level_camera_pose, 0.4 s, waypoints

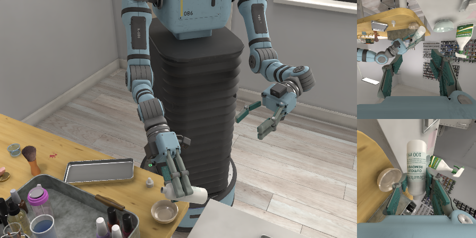R -2 634 581, 32 50 -80, 45 -83 -33, 37. L 197 549 749, -74 26 -62, 65 0 -76, 68. Camera 721, 0 58 81, 100 0 0
R500659395532550420545417467037 L549637437426526438565500424068

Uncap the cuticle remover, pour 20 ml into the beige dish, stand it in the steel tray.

R500659396534549420542416466026 L549638437426526438565499424068
